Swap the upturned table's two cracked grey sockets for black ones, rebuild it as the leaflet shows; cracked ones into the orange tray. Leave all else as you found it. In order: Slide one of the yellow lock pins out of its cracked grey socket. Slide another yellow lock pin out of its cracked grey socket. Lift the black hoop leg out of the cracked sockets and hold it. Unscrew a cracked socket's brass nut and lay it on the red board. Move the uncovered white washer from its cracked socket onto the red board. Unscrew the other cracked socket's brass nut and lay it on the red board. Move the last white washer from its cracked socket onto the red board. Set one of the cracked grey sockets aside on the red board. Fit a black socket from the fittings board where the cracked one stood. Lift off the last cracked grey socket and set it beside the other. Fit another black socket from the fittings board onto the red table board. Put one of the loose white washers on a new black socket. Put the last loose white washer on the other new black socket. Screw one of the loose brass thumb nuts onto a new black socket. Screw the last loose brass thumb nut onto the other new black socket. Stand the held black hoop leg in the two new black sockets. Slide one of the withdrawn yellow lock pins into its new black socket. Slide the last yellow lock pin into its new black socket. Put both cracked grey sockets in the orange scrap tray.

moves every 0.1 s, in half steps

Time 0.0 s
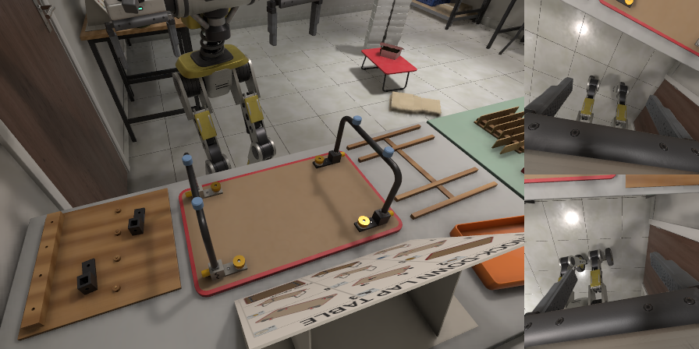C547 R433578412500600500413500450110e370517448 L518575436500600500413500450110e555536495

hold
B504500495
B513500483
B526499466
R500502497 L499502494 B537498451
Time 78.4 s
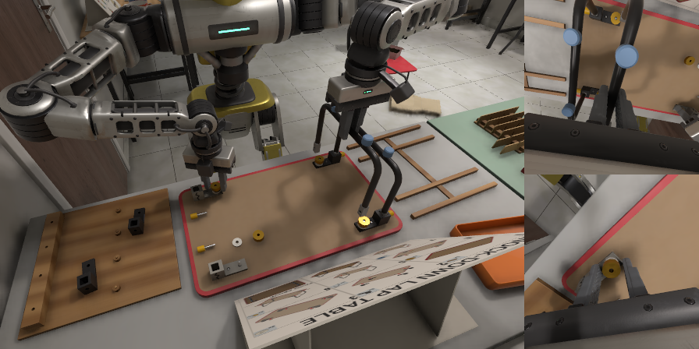C547 R467644370500600500596500472033e398573354 L543599367500600500406500467013e594548418

R500500500500610500500
R500500500500610500500
R500502500500610500500e498514503
R500502500500610500500
R500500500500610500500
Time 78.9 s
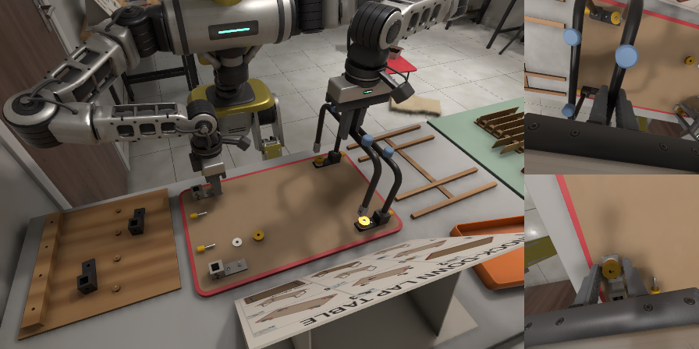C547 R467644370500600500524500403033e397578355 L543600368500600500406500467013e594549418

R500498500500612500500
R500500500500612500500e496516505
R500500500500610500500
R500500500500610500500
R499500502500610500500e496514505
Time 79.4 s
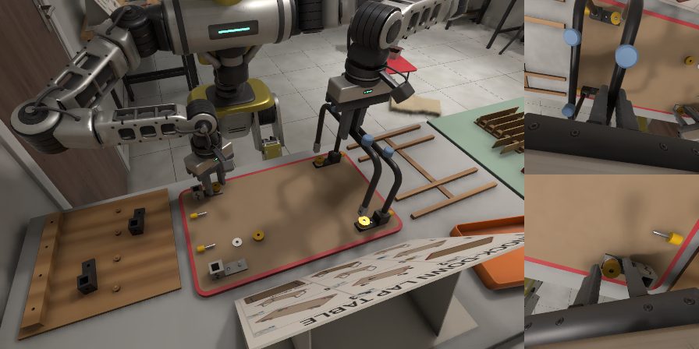C547 R467644370500600500428500431033e396583357 L543599367500600500406500467013e594548418

R500500500500610500500
R500500500500610500500
R500502500501612498500
R500500500500612500500e498516506
R500500500500610500500
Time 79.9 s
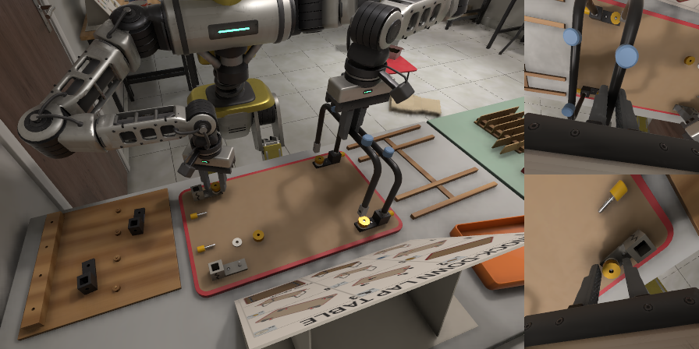C547 R467644370500600500404500528033e395588358 L543599368500600500406500467013e594548418

R502500501500610500500
R500500500500602500500
R500500500500564500500
hold
R500500500500504500500
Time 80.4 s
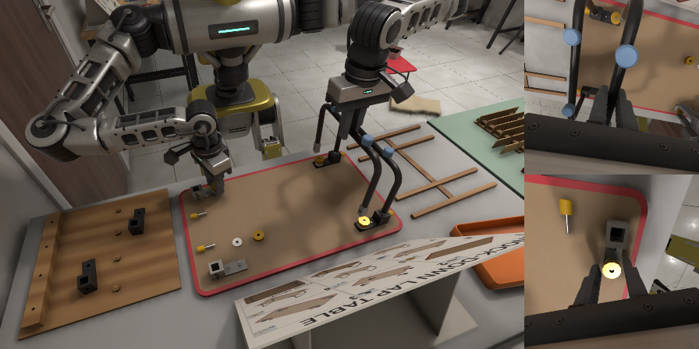C547 R467644370500600500437500577033e395592360 L543600368500600500406500467013e594548418

hold
hold
R500500500500498500467
hold
hold
hold
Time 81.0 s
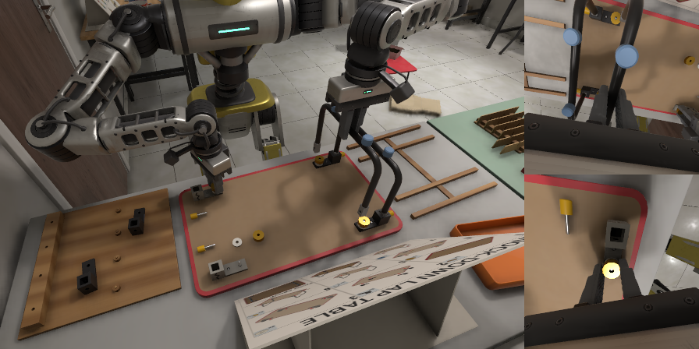C547 R467644370500600500436500577023e395592360 L543599368500600500406500467013e594548418

R500500500500494500500e501492496
R500500500500458500500e500486493
R500500500500418500500
R500500500500400500500
R500500500500398500500
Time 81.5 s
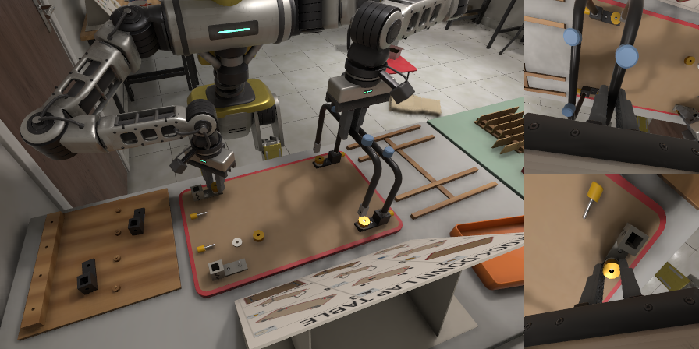C547 R467644370500600500407500536023e396589359 L543599368500600500406500467013e594549418

R500500500500398500500e499478492
R500500500500396500500
R500500500500396500500
R500500500500398500500
R500500500500398500500
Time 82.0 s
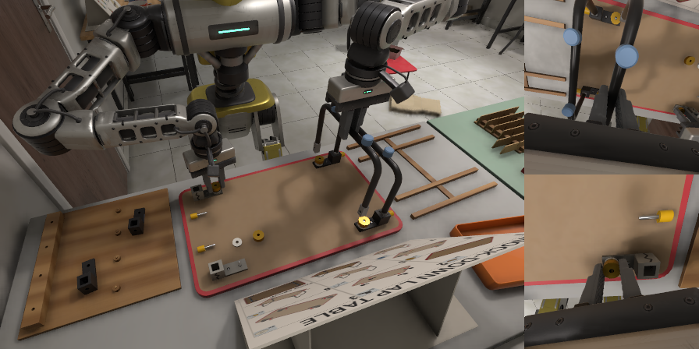C547 R467644370500600500412500452023e396584357 L543599368500600500406500467013e594549418

R500500500500398500500e500478493
R500500500500398500500
R500500500500396500500
R500500500500396500500
R500500500500398500500
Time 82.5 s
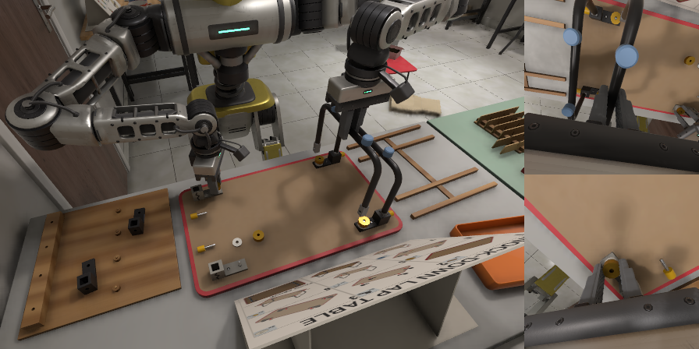C547 R467644370500600500500500400023e397579356 L543600368500600500406500467013e594548418

R500500500500398500500e505478494
R500500500500396500500
R500500500500396500500
R500500500500398500500
R500500500500398500500
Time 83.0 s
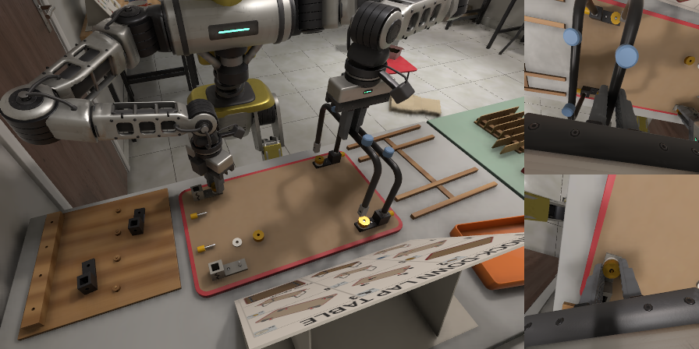C547 R467644370500600500583500444023e398575354 L543599368500600500406500467013e594549418

R500500500500398500500
R500500500500398500500
R500500500500396500500e508480496
R500500500500396500500
R500500500500398500500
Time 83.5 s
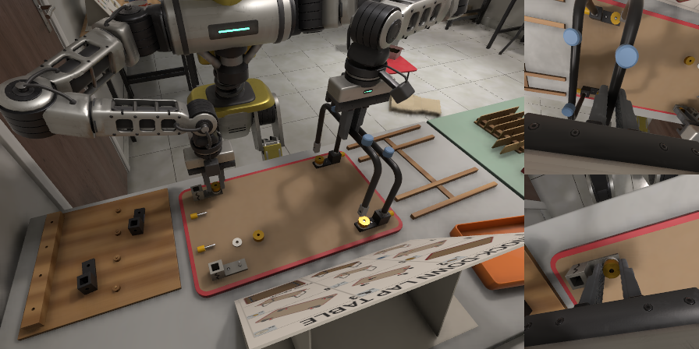C547 R467644370500600500593500537023e399571353 L543599368500600500406500467013e594548418

R500500500500398500500
R500500500500396500500
R500500500500396500500
R500500500500404500500e505480496
R500500500500440500500
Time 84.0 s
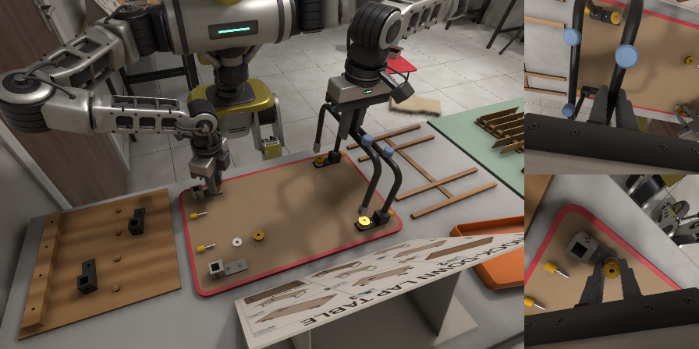C547 R467644370500600500532500595023e400567353 L543600368500600500406500467013e594549418

hold
hold
hold
R500500500500500500510
hold
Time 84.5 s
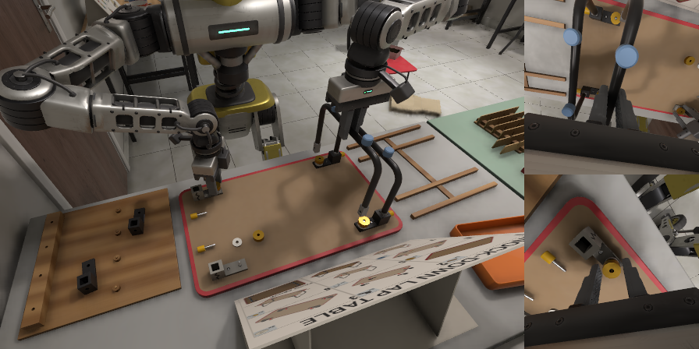C547 R467644370500600500515500599033e401566353 L543599367500600500406500467013e594549418

hold
hold
R500500500500526500500
R500500500500570500500
R500500500500600500500
R500500500500608500500
